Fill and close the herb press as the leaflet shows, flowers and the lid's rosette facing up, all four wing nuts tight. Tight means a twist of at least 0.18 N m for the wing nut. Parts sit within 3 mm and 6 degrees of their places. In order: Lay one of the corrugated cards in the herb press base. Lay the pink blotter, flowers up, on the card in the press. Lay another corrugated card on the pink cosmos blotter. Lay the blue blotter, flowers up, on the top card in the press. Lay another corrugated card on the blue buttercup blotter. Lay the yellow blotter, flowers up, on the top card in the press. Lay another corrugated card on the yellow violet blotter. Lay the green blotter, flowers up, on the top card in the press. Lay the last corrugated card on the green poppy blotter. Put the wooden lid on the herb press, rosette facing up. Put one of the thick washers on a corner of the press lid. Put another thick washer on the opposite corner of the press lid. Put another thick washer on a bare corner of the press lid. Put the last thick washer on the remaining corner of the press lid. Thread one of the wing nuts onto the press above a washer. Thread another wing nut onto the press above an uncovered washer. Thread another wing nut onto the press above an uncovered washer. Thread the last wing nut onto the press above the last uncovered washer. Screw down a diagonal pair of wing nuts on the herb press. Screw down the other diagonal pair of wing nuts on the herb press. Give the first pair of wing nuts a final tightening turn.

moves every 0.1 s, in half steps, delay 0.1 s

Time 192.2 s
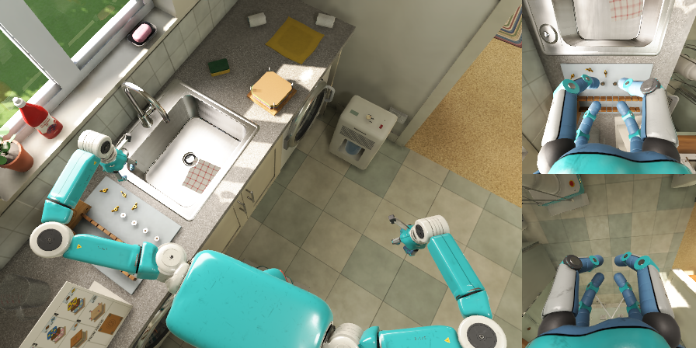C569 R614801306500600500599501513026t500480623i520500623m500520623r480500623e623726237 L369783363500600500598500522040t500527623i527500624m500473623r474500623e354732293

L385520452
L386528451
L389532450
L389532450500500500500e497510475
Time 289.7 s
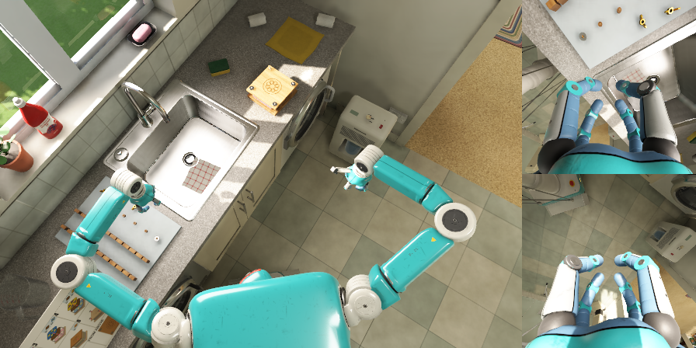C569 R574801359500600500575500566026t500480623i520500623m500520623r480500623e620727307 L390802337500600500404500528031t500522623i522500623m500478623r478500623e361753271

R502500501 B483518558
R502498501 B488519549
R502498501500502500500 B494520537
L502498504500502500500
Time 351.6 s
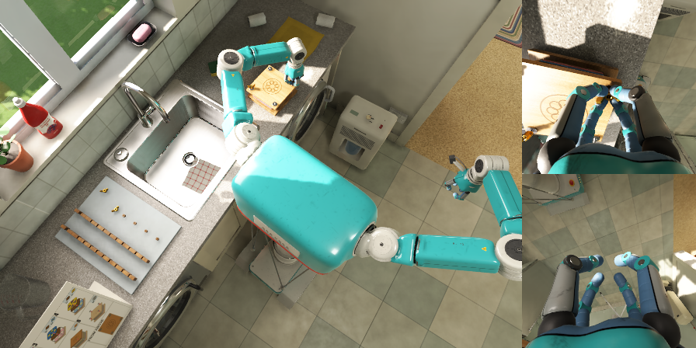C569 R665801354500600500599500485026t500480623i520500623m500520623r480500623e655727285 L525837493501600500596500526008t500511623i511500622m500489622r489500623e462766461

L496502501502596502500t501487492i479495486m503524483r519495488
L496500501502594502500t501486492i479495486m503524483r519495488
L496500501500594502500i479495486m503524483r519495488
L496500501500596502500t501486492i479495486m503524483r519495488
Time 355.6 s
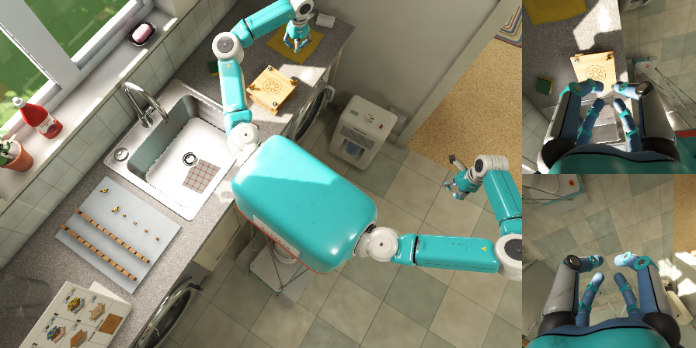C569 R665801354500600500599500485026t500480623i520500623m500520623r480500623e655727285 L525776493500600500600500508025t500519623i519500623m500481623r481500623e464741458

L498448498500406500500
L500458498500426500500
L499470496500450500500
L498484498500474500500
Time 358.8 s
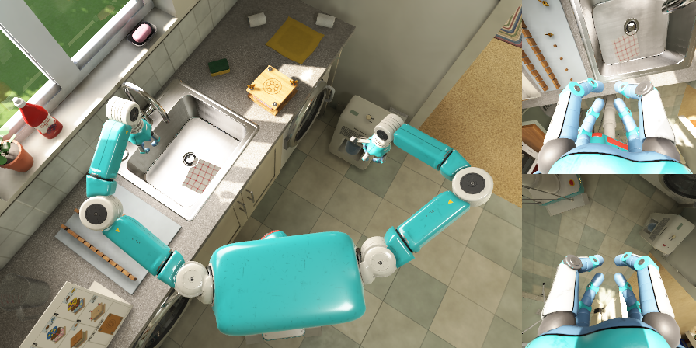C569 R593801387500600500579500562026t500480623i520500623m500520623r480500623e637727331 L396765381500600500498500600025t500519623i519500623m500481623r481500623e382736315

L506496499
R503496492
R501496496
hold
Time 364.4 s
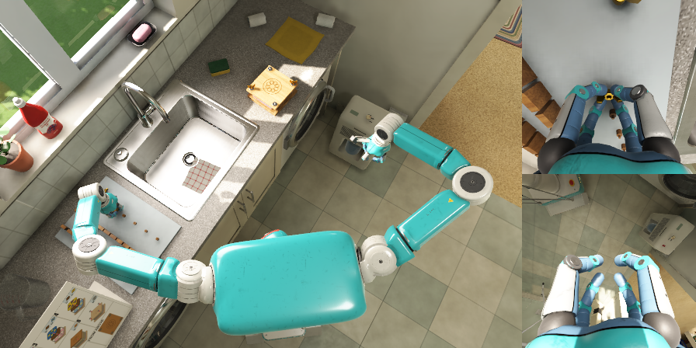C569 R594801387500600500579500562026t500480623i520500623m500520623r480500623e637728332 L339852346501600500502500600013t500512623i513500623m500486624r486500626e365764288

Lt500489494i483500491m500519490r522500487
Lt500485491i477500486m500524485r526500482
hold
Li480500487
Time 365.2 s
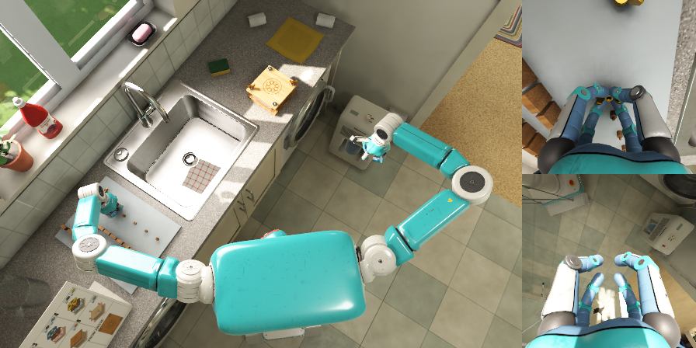C569 R594801387500600500579500562026t500480623i520500623m500520623r480500623e637728332 L339852347500600500502500600008t500509621i509500621m500488623r488500624e365764288

L497480498
L501454498500496500500
L522422503500482500500
L545402504500464500500
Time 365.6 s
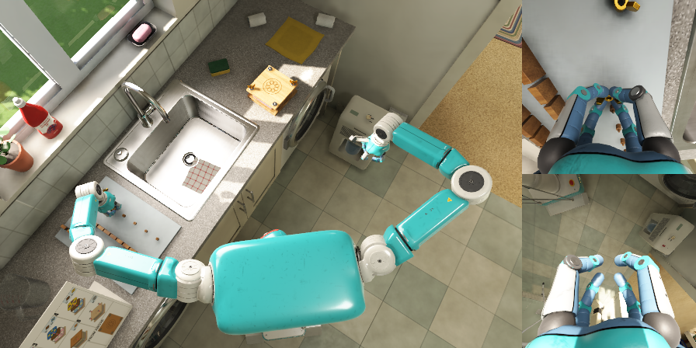C569 R593801387500600499579500562026t500480623i520500623m500520623r480500623e637728332 L339846347500600500499500600008t500509621i509500621m500488623r488500624e365762287

L566396506500444500500
L581400509500432500500
L587404510501426498500
L589404511501424498500
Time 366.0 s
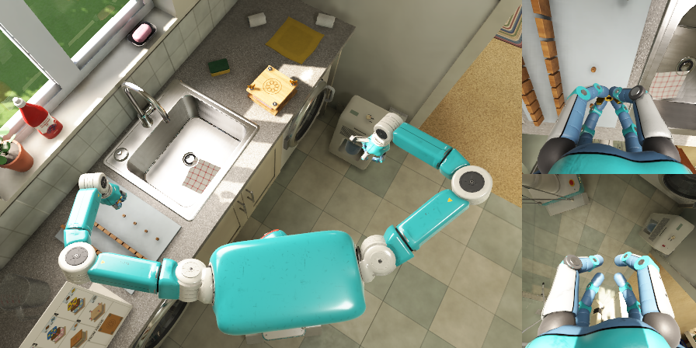C569 R593801387500600500579500562026t500480623i520500623m500520623r480500623e637728332 L354825349500600500458500591008t500509621i509500621m500488623r488500624e365751280

L589402511499422497500i482499489m499524485r526499483
L587404510498422499500e507472504
L587406510498424499500e508472513
L590404510501424498500
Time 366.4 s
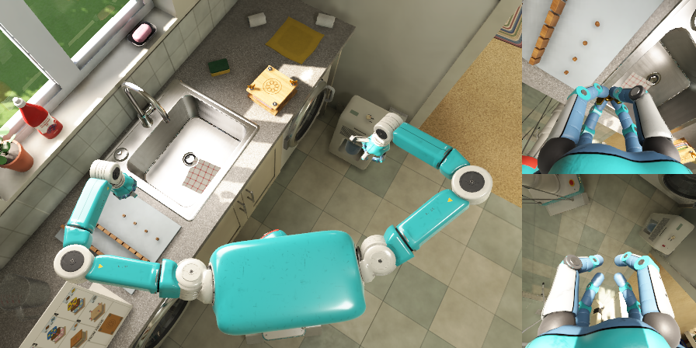C569 R593801387500600500579500562026t500480623i520500623m500520623r480500623e637728332 L373804351499600500416500554008t500509621i509500622m500488623r488500624e366744279

L590404510501424498500i482499489r526499483
L589404511499424497500i482499489m499524484r526499483
L586408512499426497500i482499489m499524484r526499483
L578414509500430500500i482498489m499524484r526499483
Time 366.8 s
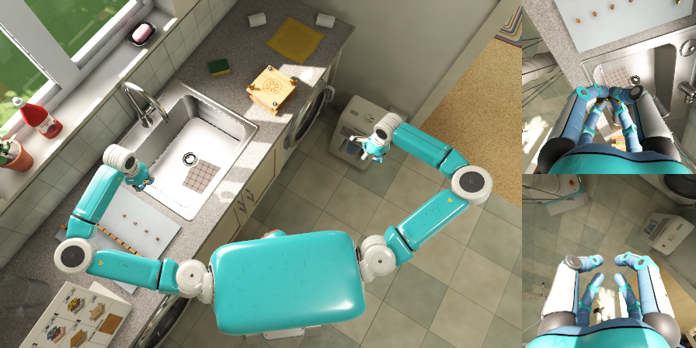C569 R593801387500600500579500562026t500480623i520500623m500520623r480500623e637728332 L392783354500600500400500501008t500509621i509500622m500488623r488500624e369739285

L563432506500444500500t500489494i482498489m499524484r526498483
L544452503499462497500i482498489m499524484r526498483
L521476502499482497500i482498489m499524484r526498483
L506492499500494500500i482498489m499524484r526498482
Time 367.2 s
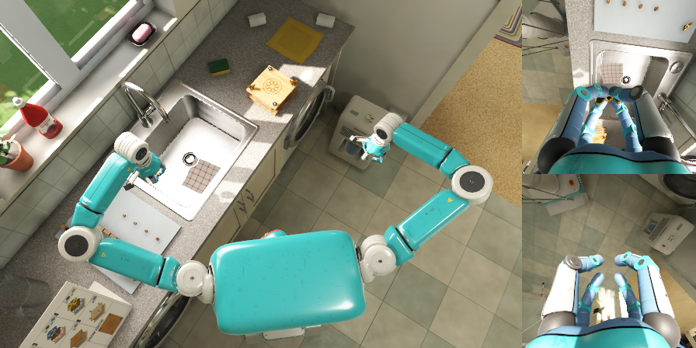C569 R593801387500600500579500562026t500480623i520500623m500520623r480500623e637728332 L405771356500600500406500465008t500509622i509500622m500488623r488500624e372735293

Li482498489m499524484r526498482
Li482498489m499524484r526498482
L498498499i482498489m499524484r526498483
Li482498489m498524484r526498483 B503500495
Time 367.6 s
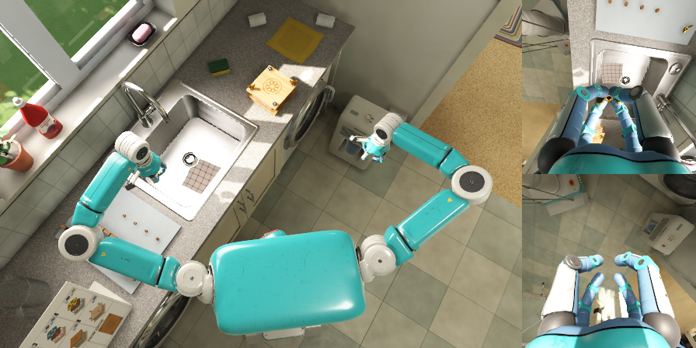C569 R593801387500600500579500562026t500480623i520500623m500520623r480500623e637728332 L405771356500600500407499464008t500509622i509500622m500488623r488500624e372735293

Li482498489m498524484r526498483 B508500485
Li482498489m498524484r526498483 B513500471
R502500501 L502498504i482498489m498524484r526498483 B518499458
R503500499 Li482498489m498524484r526498483 B524498448
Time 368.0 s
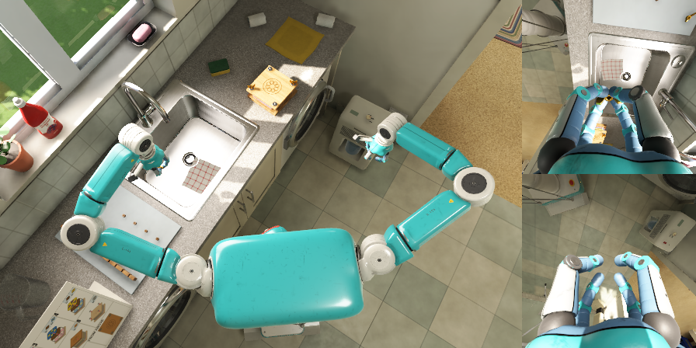C569 R598801387500600500582500558026t500480623i520500623m500520623r480500623e638728331 L408770364500600500405500469008t500509622i509500622m500488623r488500624e372735301

L502498504i482498489m498524483r526498482 B529496442
Li482498489m498524483r526498482 B533495437
R502498501 Li483497489m498524483r526498482 B535493435
L502498501i483497489m498524484r526497483 B537492437
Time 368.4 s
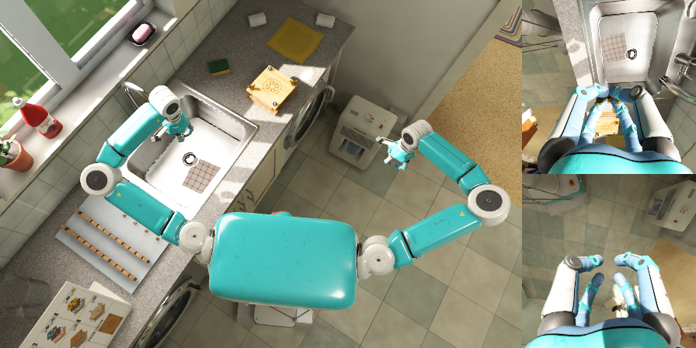C569 R618801380500600500592500540026t500480623i520500623m500520623r480500623e645728319 L427770397500600500401500489008t500509622i509500622m500488623r488500624e378735339

Li483497489m498524484r526497483 B539490443
Li483497489m498524484r526497483 B540488445
R502500502 Li483497489m498524484r526497483 B539487443
Li483497489m498524484r526497482 B537485444
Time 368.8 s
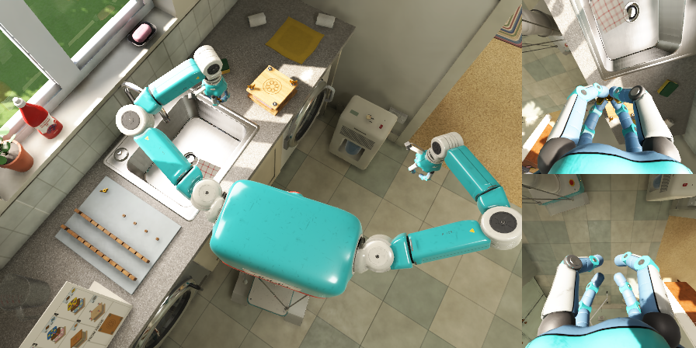C569 R638801370500600500598500517026t500480623i520500623m500520623r480500623e650728303 L457771432500600500401500512008t500509622i509500622m500488623r488500624e396735386

Li483497489m498524484r526497482 B534483450
Lt499489493i483497489m498524483r526497482 B531481457
Li483497490m498524484r526497483 B528479462
Li483497490m498524484r526497483 B524478469
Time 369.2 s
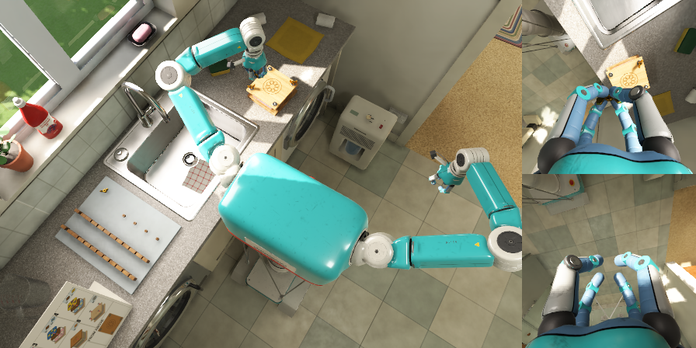C569 R654801358500600500600500496026t500480623i520500623m500520623r480500623e652728290 L490770456500600500406500533008t500509622i509500622m500488623r488500624e422735426

Lt499489494i483497490m498524484r526497483 B519476479
L497496496t499489494i483497490m498524484r526497483 B514475490
R495494497 Lt499489494i483497490m498524484r526497483 B510473501
L494496493i483497489m498524484r526497483 B505472511
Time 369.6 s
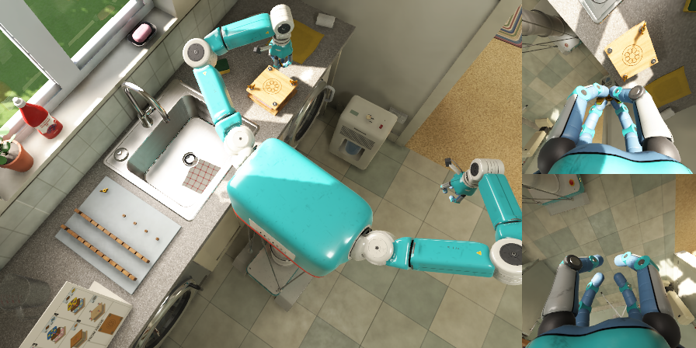C569 R662801350499600500599500485026t500480623i520500623m500520623r480500623e651728281 L510771467499600500410499544008t500509622i509500622m500488623r488500624e441735447

R498496499 Lt499489493i483497489m498524484r526497482
Lt499489493i483497489m498524483r526497482
Lt499489493i483497489m498524483r526497482
Lt499489494i483497490m498524484r526497483
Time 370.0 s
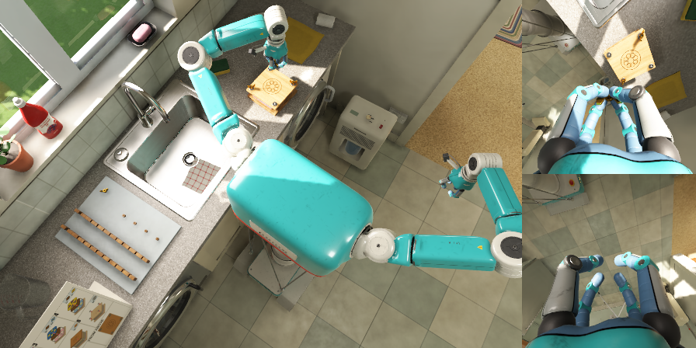C569 R661801355500600500599500488026t500480623i520500623m500520623r480500623e653728286 L504771466500600500408500540008t500509622i509500622m500488623r488500624e438735445

Lt499489494i483497490m498524484r526497483
Lt499489494i483497490m498524484r526497483
Lt499489494i483497490m498524484r526497483
Lt499489494i483497490m498524484r526497483
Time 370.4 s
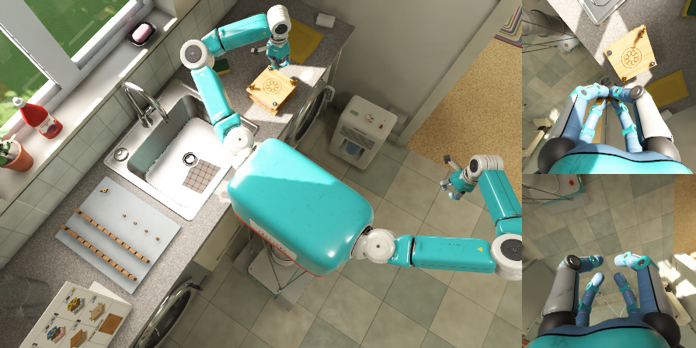C569 R661801354500600500599500487026t500480623i520500623m500520623r480500623e652728284 L507771466500600500409500542008t500509622i509500622m500488623r488500624e439735446

Lt499489493i483497489m498524483r526497482
Lt499489493i483497489m498524484r526497482 B500500500
L498514498500498500500t499489493i483497489m497524484r526497482
L495534495500496500500t499489494i483497490m497524484r526497483
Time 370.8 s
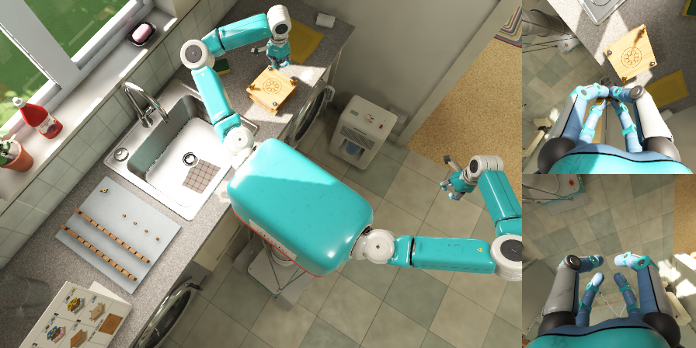C569 R661801353500600499599500486026t500480623i520500623m500520623r480500623e652728284 L507771466500600500409500542008t500509622i509500622m500488623r488500624e439735446

R498496500 L489556498500492500500t499489494i483497490m497524484r526497482
L490576502500490500500t499490494i483496490m497524484r526497482
R499498504 L490584502500490500500t499489494i483496490m497524484r526497483
L491584498500490498500t499489494i483496490m497524484r526497483
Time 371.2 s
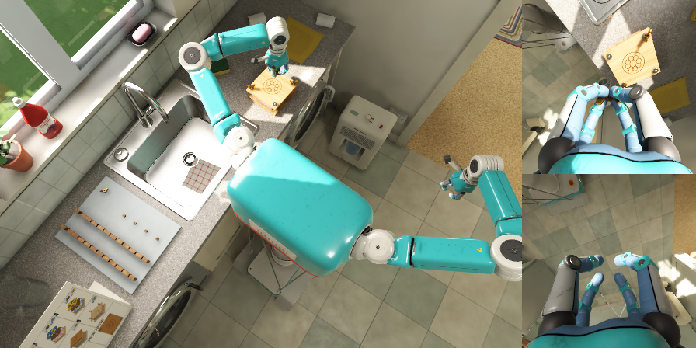C569 R662801354500600500599500487026t500480623i520500623m500520623r480500623e652728284 L505785466499600500407499536008t500509622i509500622m500488623r488500624e437738446

R497496495 L493584495500492498500t499489494i483496490m497524484r526497483
L495584497502492500500t499489494i483496490m497524484r526497483
R499498496 L496586501502490500500t499489494i483496490m497524484r526497483
L496584501500490500500t499489494i483496490m497524484r526496483
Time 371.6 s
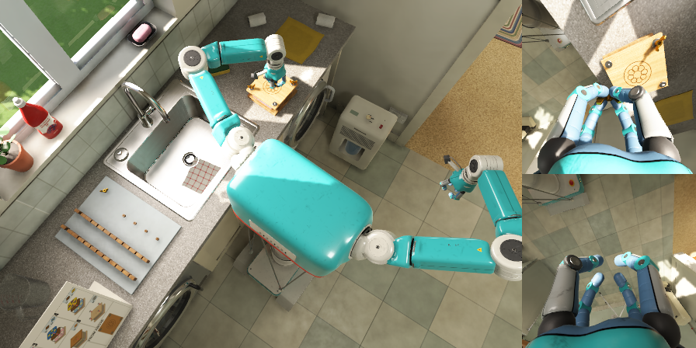C569 R661801354500600500599500487026t500480623i520500623m500520623r480500623e652728285 L504804466500600500404500530008t500509622i510500622m500488623r488500624e434743446

L496586499500492500500t499489493i483496489m497524484r526496482
L494584499500492500500t499489493i483496489m497524484r526496482e506524509
L494574499500492500500t499489494i483496490m497524484r526496483e504522507
L496558501500492500500t499490494i484496490m497524484r526496483e506518507
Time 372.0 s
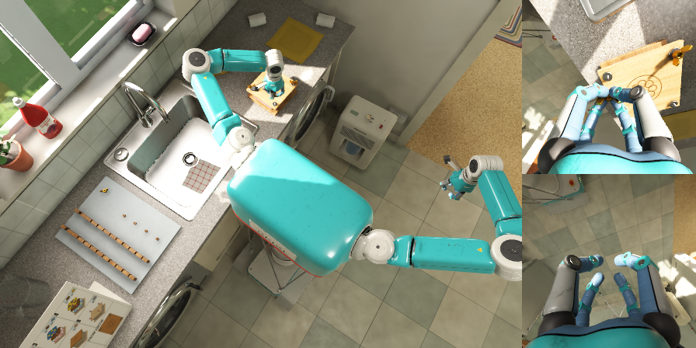C569 R661801354500600500599500487026t500480623i520500623m500520623r480500623e652728284 L503823466500600500403500523008t500509622i509500622m500488623r488500624e435749448

L496534499t499490494i484496490m497524484r526496482
R500498498 L498512498t499489494i484496490m497524484r526496483
Lt499489494i484496490m497524484r526496483
Lt499489494i484496490m497524484r526496482
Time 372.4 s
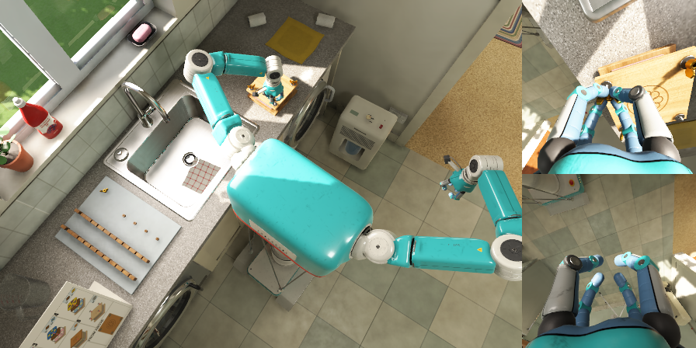C569 R661801354500600500599500487026t500480623i520500623m500520623r480500623e652728284 L502830466500600500402500520008t500509622i509500622m500488623r488500624e436752449

Lt499489493i484496490m497524484r526496482
Lt499489493i484496490m497524484r526496482
Lt499489493i484496490m497524484r526496482
Lt499490494i484496490m497524484r526496482
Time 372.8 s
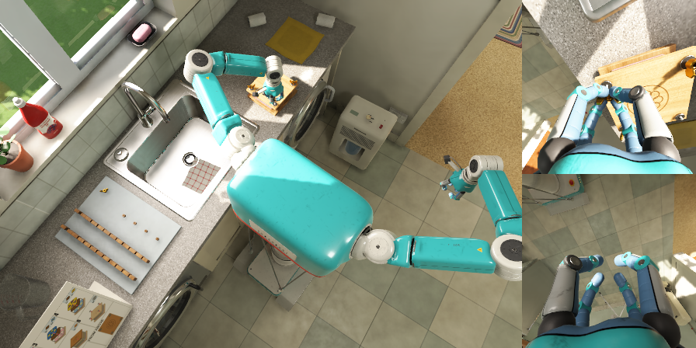C569 R661801354500600500599500487026t500480623i520500623m500520623r480500623e652728284 L502830466500600500402500520008t500509622i509500622m500488623r488500624e436752449

Lt499490494i484496490m497524484r526496482
Lt499490494i484496490m497524484r526496482
Lt499490494i484496490m497524484r526496482
L500500500t499490494i484496490m497524484r526496482
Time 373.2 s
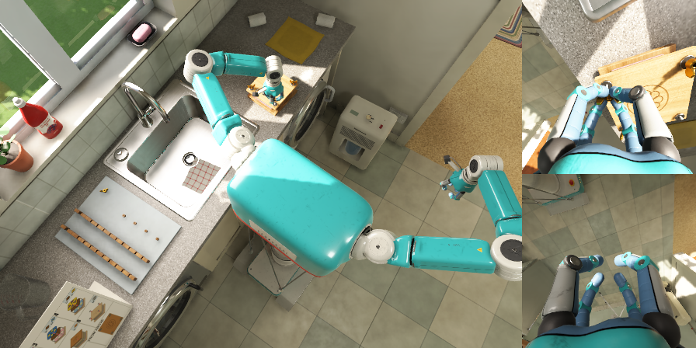C569 R661801354500600500599500487026t500480623i520500623m500520623r480500623e652728284 L502830466500600500402500520008t500509622i509500622m500488623r488500624e436752449

L502502500t499490494i484496490m497524484r526496482
L504506497t499490494i484496490m497524484r526496482
L504506497t499490494i484496490m497524484r526496482
L504506497t499490494i484496490m497524484r526496482
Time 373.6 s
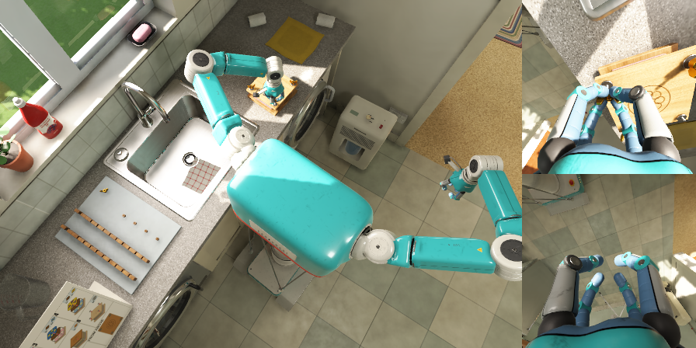C569 R661801354500600500599500487026t500480623i520500623m500520623r480500623e652728284 L503831466500600500402500520008t500509622i509500622m500488623r488500624e437753449

L502506498t499490494i484496490m497524484r526496482
L502506498t499490494i484496490m497524484r526496482
L504506497t499490494i484496490m497524484r526496482
L502506498t499490494i484496490m497524484r526496482
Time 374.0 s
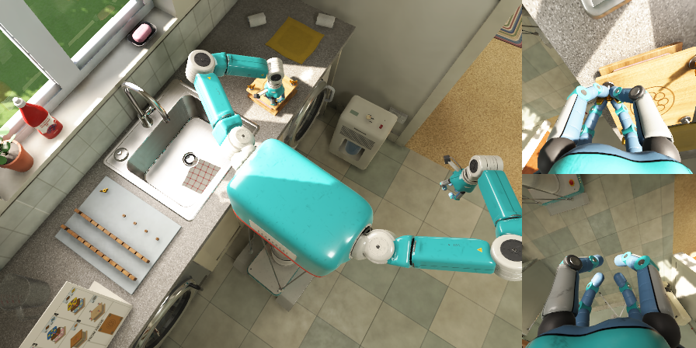C569 R661801354500600500599500487026t500480623i520500623m500520623r480500623e652728284 L504833466500600500402500520008t500509622i509500622m500488623r488500624e437754450

L500508500t499490494i484496490m497524484r526496482
L500506500t499490494i484496490m497524484r526496482
L500504498t499490494i484496490m497524484r526496482
L500502498t499490494i484496490m497524484r526496482
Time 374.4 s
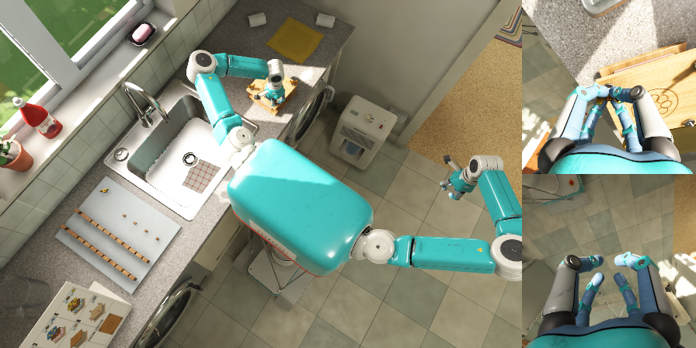C569 R661801354500600500599500487026t500480623i520500623m500520623r480500623e652728284 L504835466499600500402500520008t500509622i509500622m500488623r488500624e438755450

L500502498t499490494i484495490m497524484r526496482
L500502500t499490494i484495490m497524484r526496482
L500504498t499490494i484495490m497524484r526496482
L500504498t499490494i484495490m497524484r526496482
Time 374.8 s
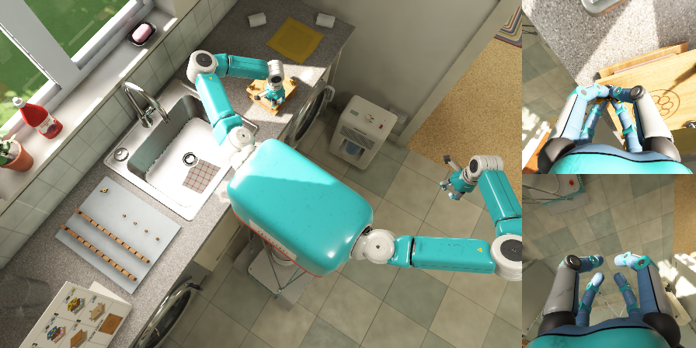C569 R661801354500600500599500487026t500480623i520500623m500520623r480500623e652728284 L504836466499600500402500520008t500510622i510500622m500488623r488500624e438755450

L500504498t499490494i484495490m497524484r526496482
L500496498t499490494i483495490m497524484r526496483
Lt499490494i483495490m497524484r525496483
Lt499490494i483495490m497524484r525496483
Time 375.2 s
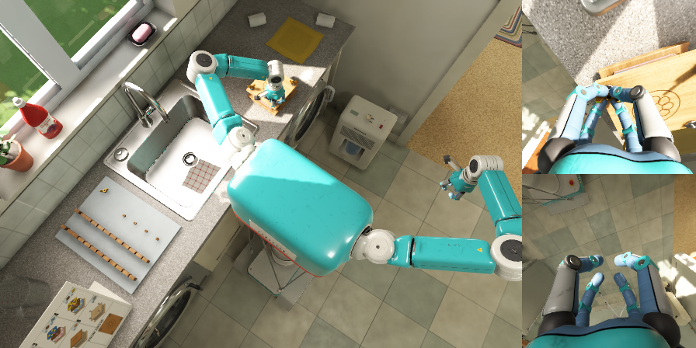C569 R661801354500600500599500487026t500480623i520500623m500520623r480500623e652728284 L504836466500600500402500520009t500510622i510500622m500488623r489500624e438755451

Lt499490494i482495489m497524484r525496483
Lt499489494i482495489m497524484r525496483
Lt499489494i482495489m497524484r525496483
L500496498500520500500t499489494i482495489m497524484r525496484
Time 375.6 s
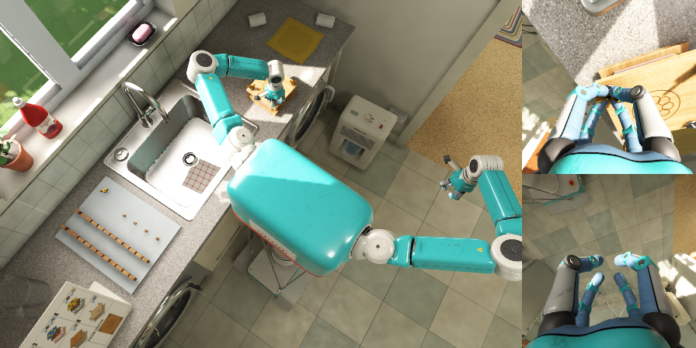C569 R661801354500600500599500487026t500480623i520500623m500520623r480500623e652728284 L504836466500600500402500520009t500510622i510500622m500488623r489500624e438755451

L500498498500558500500t499489494i482495489m497524484r525495484
L500498498500586500500t499489494i482495489m497524484r525495484
L497500496500596500500t499489494i482495489m497524485r525496484
L497500496500596502500t499489493i482495488m497523484r525496483
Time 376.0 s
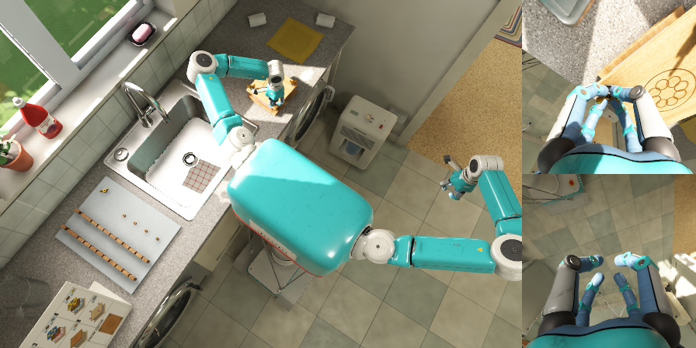C569 R661801354500600500599500487026t500480623i520500623m500520623r480500623e652728284 L504836466500600500416500554009t500510623i511500622m500489622r489500624e438756450

L497500496500596502500t499488493i482495489m497523485r525496484
L497500496500596502500t499488493i482496489m497523485r525496484
L497500496500596500500t499488493i482496489m497523485r525496484
L497500496500596502500t499488493i482496488m497523485r524496484
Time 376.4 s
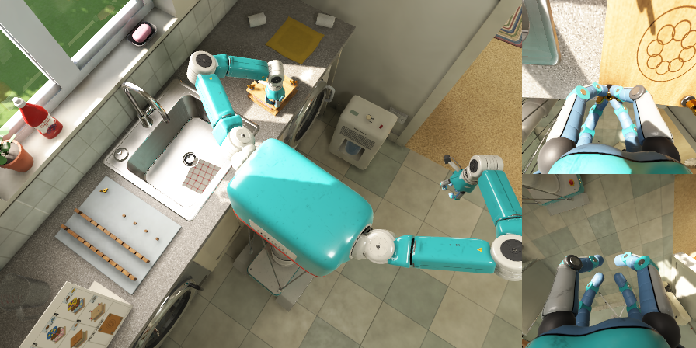C569 R661801354500600500599500487026t500480623i520500623m500520623r480500623e652728284 L504836466500600500481500598009t500511623i511500622m500489622r489500624e438756450

L498498498500594502500i481496488m497522485r524496484
L498498498500596502500i481496488m497522485r524496484
L496500499500596500500t499487492i481496488m497522485r525496484
L497500496500596500500t499487492i481496488m497522485r524496484
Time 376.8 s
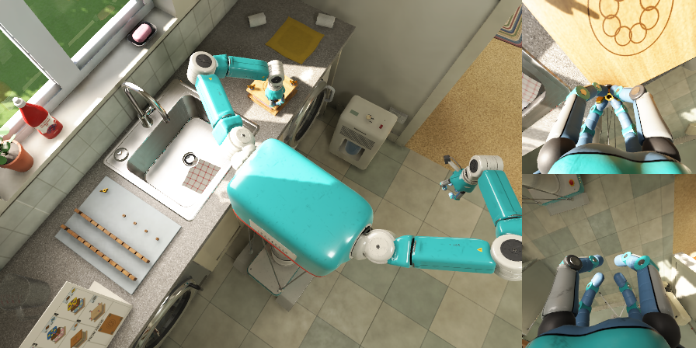C569 R661801354500600500599500487026t500480623i520500623m500520623r480500623e652728284 L504836466500600500550500587009t500511623i511500622m500489622r489500624e438757450

L498500498500596502500t499487492i481496488m497522485r524496484
L498498498500596502500t499487492i481496488m497522486r524496484
L497498496500596502500t499487493i481496488m497522486r524496485
L498500498500596502500i481496488m497522486r524496485
